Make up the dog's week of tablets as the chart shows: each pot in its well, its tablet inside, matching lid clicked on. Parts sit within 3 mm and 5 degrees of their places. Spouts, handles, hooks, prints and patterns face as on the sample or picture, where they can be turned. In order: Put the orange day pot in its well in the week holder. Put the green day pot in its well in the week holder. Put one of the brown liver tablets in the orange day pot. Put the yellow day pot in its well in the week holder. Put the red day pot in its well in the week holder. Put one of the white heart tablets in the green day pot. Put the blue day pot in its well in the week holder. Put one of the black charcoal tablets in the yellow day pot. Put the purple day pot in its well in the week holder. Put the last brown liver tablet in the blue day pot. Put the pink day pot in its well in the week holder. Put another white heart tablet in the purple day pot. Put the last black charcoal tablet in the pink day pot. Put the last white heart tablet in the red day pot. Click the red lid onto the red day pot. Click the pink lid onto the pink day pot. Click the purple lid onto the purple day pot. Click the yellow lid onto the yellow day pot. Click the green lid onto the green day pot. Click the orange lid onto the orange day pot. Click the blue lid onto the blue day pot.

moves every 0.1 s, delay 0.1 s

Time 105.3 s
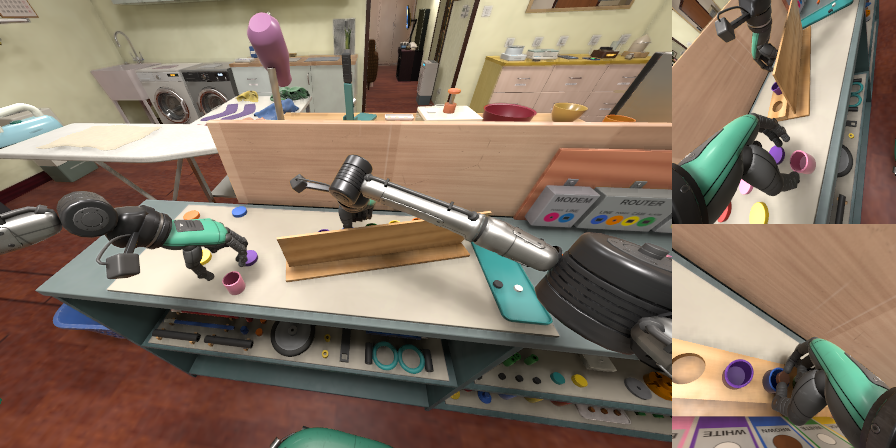C543 R506602351498600491520509597007t518531606i518562608m507545563r490542556l478542551e571556280 L441594319500600500421500439048t515484624i524422625m506422626r490459566l479461560e373531238 E512534

Rt500499500i500501500r500499500 L500513499
Rr500499500 L500519499
Rt500497501i499502500 L499522498t500497500i499503501m500503500
Rt500497500i499503500 L499519499t500495500i499505501m500506500
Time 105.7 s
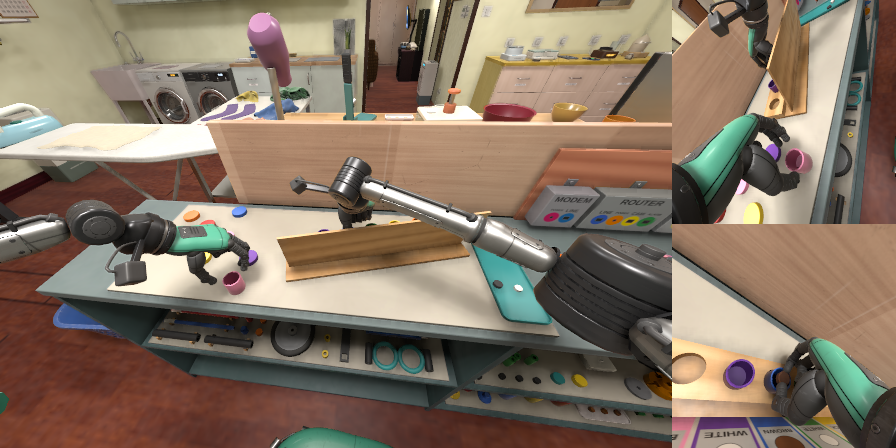C543 R506603351498600491520509597008t518531606i518563608m507545563r490542556l478542551e571556280 L441599318500600500421500439048t515484624i524422625m506422626r490459566l479461560e373531239 E512534

Rt499495500i499505500m500500502r500500501l500499501 L499513499t500495500
Rm500499506r500498503 L500506500t500495500i500506500m500506500
R501498500t500501500i500500499r500499506l501498505 Lt500496500i500507500m500506500
R501491499m500500506l501499503 Lt500496500i500507500m500506500
